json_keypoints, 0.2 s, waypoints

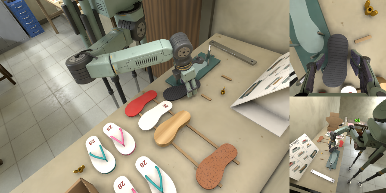R 579 -5 36, 0 17 -98, 93 -35 -6, 73. Base. Camera 917 -437 632, -57 33 -76, 66 74 -17
{"arm": {"points": [578.9, -25.3, 153.9, 535.7, 11.7, 38.5, 622.7, -20.8, 33.0]}, "base": [0.0, 0.0, 0.000]}

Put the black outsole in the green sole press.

{"arm": {"points": [578.8, -25.3, 154.2, 546.0, 7.8, 38.1, 612.4, -17.1, 34.0]}, "base": [0.6, 0.3, 0.000]}
